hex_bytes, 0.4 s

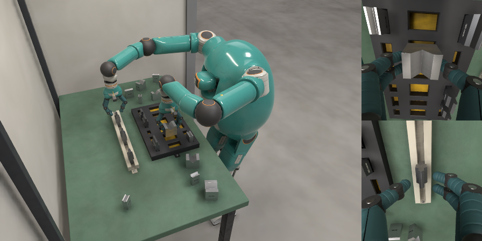R -337 822 1119, 0 100 -1, -93 -1 -37, 36, tips 0 -27 145, 12 26 147, -12 26 147. L -60 831 1006, 1 100 -1, -93 0 -37, 51, tips 0 34 145, 12 -34 146, -12 -34 147. Base. Camera 926, 0 62 78, 100 1 0

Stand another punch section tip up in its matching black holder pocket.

8067FD84780A7E581BBDB80081B8008007D27F48007D87F47FC80385C7F27DB800B53800800800800800800800800800800800800
